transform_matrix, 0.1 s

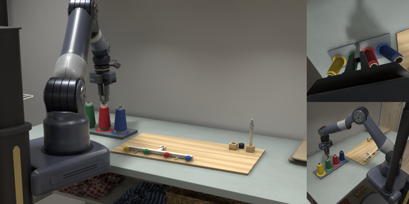R 519 338 138, 6 -1 -100, 22 -97 2, 16. Camera -758 -1106 544, 73 65 -21, 67 -74 0
matrix: 0.973 0.224 0.059 0.519 0.225 -0.974 -0.006 0.338 0.056 0.019 -0.998 0.138; gripper: 0.016

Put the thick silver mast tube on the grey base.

matrix: 0.973 0.225 0.058 0.519 0.226 -0.974 -0.007 0.338 0.055 0.020 -0.998 0.133; gripper: 0.000
